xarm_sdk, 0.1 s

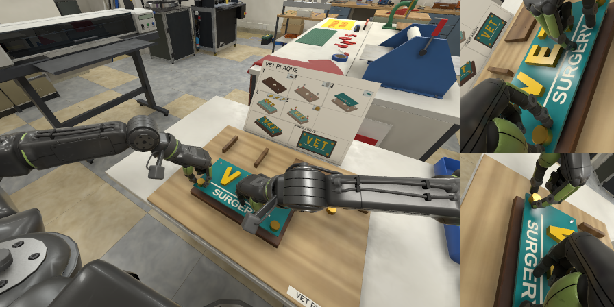R 350 93 72, 1 0 -100, 48 87 1, 19, tips 15 23 125, 15 71 126, 6 44 75, -10 40 66, -21 39 60. L 375 255 74, 0 0 -100, -65 76 0, 4, tips 4 -32 125, 28 -57 126, 7 -44 70, -10 -42 63, -22 -41 56. Base. Camera 93 34 529, 66 29 -70, 40 -92 0
right.set_servo_cartesian([349.7, 93.0, 71.6, 179.7, 0.3, 151.0])
right.set_gripper_position(169)
right.move_thumb(14.7, 23.0, 124.6)
right.move_index(14.8, 70.6, 125.6)
right.move_middle(6.4, 43.6, 74.5)
right.move_ring(-9.6, 40.1, 66.4)
right.move_little(-21.2, 38.9, 59.6)
left.set_servo_cartesian([374.6, 254.7, 74.3, 179.9, 0.3, -139.5])
left.set_gripper_position(37)
left.move_thumb(3.9, -31.5, 124.6)
left.move_index(28.4, -57.1, 125.7)
left.move_middle(6.9, -44.3, 69.6)
left.move_ring(-9.6, -42.0, 62.7)
left.move_little(-21.5, -40.5, 56.1)
base.move(0.0, 0.0, 0.0)

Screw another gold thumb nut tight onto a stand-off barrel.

right.set_servo_cartesian([349.1, 91.2, 56.6, 179.7, 0.3, 150.8])
right.set_gripper_position(166)
right.move_thumb(18.0, 24.7, 124.8)
right.move_index(15.0, 72.2, 125.6)
right.move_middle(6.3, 43.6, 74.6)
right.move_ring(-9.6, 40.1, 66.6)
right.move_little(-21.0, 38.9, 59.7)
left.set_servo_cartesian([376.3, 254.4, 73.6, 180.0, 0.2, -139.5])
left.set_gripper_position(52)
left.move_thumb(0.8, -30.6, 124.1)
left.move_index(30.4, -61.2, 125.7)
left.move_middle(6.9, -44.3, 68.9)
left.move_ring(-9.7, -42.0, 62.8)
left.move_little(-20.8, -40.6, 55.3)
